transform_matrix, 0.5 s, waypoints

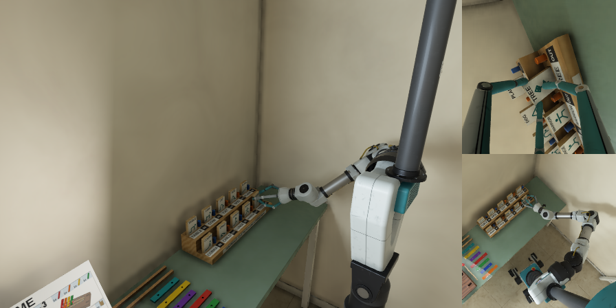R 674 -328 81, 90 12 -41, -35 76 -55, 45, tips 0 -34 199, 13 7 195, -32 20 199. Base. Camera -147 762 847, 64 -68 -35, -73 -68 0
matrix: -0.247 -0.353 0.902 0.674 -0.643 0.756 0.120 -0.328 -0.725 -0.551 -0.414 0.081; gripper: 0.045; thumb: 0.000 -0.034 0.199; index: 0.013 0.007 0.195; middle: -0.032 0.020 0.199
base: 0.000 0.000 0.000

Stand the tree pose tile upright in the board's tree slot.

matrix: -0.311 -0.397 0.864 0.674 -0.580 0.799 0.159 -0.334 -0.753 -0.452 -0.478 0.071; gripper: 0.030; thumb: 0.000 -0.021 0.196; index: 0.012 0.007 0.195; middle: -0.018 0.001 0.194
